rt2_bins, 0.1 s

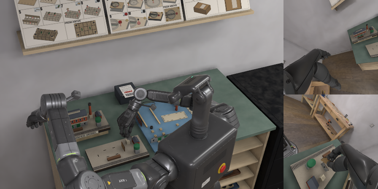R 458 -73 124, -3 9 -100, -11 99 9, 0, tips 15 41 124, 23 54 125, 6 54 125, -10 41 57, -20 38 54. L 382 396 501, 0 0 -100, -100 0 0, 96, tips 15 12 123, 21 -106 124, 4 -106 125, -13 -107 122, -28 -104 102. Base. Camera -587 888 1454, 56 -57 -60, -71 -71 1

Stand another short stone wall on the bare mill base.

0 138 146 122 128 128 111 255 128 128 128 128 128 128 128 128 128 128 128 128 128 128 128 128 128 128 128 128 128 0 128 128 128 128 128 128 128 128 128 128 128 128 128 128 128 128 128 128
